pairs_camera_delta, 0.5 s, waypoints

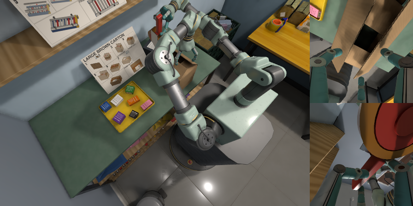R 11 -452 834, -59 77 -26, 81 58 -13, 83, tips 0 10 123, 39 38 147, -73 41 146. L 175 -278 883, 5 41 91, -23 -88 40, 103, tips 0 60 147, 51 -30 147, -51 -30 147. Base. Camera 1782, -5 -40 -91

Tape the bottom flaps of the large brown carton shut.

R: position x=+1 y=+4 z=+10 rotation rx=-0.9 ry=+0.8 rz=-0.4 grip=-15 thumb thumb_x=+0 thumb_y=+14 thumb_z=-19 index index_x=-11 index_y=-30 index_z=-2 middle middle_x=+4 middle_y=-16 middle_z=+3 | L: position x=+3 y=+18 z=+41 rotation rx=+0.3 ry=+0.3 rz=+0.1 grip=+1 thumb thumb_x=+0 thumb_y=+0 thumb_z=+0 index index_x=+0 index_y=-1 index_z=+0 middle middle_x=+0 middle_y=+0 middle_z=+0 | base forward=+0 left=+0 turn_left=+0.0
